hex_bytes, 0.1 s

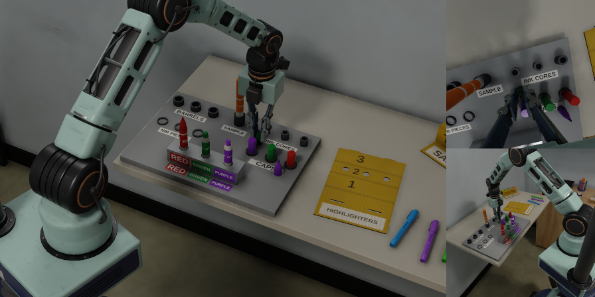R 96 1215 1392, 1 100 1, 89 0 -45, 14. Base. Camera 1270, 0 67 74, 100 0 0

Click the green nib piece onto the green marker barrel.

8018007B0800800800F40800800800
